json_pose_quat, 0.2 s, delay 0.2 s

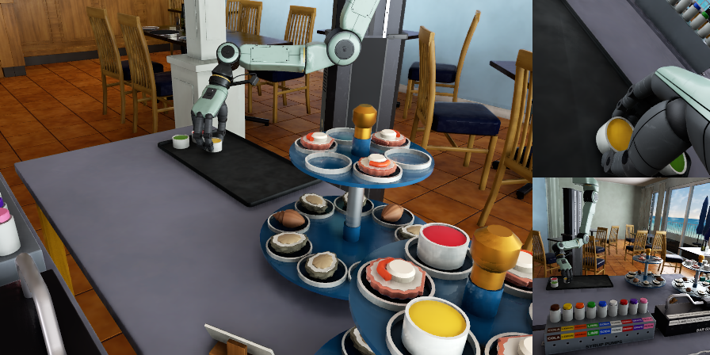R 152 -521 34, 0 0 -100, 83 -56 0, 44, tips 20 23 148, 31 86 150, 8 86 150, -13 50 70. Base. Camera 1436 -491 517, -90 9 -43, 10 100 1
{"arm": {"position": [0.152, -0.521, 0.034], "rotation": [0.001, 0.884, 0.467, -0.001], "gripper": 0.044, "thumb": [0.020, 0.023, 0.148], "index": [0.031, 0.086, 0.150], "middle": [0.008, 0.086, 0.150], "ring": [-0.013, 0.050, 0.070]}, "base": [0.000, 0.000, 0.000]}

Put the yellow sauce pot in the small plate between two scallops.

{"arm": {"position": [0.184, -0.511, 0.074], "rotation": [0.001, 0.883, 0.469, -0.001], "gripper": 0.029, "thumb": [0.020, 0.035, 0.146], "index": [0.030, 0.080, 0.149], "middle": [0.008, 0.080, 0.148], "ring": [-0.013, 0.050, 0.069]}}
